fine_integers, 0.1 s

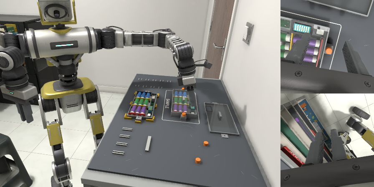R 400 -179 120, 0 0 -100, -77 -64 0, 15. L 491 448 100, 18 21 -96, 83 -56 3, 60. Base. Camera 1091 -77 516, -81 38 -45, 42 91 1
39962,-17923,11982,-28428,13339,56,1471,49065,44786,10034,-26577,-14149,-3996,6002,0,0,0

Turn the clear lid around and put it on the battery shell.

39967,-17925,11985,-28430,13340,59,1471,51630,50087,9918,-26373,-13977,-4062,6002,-1,-2,3
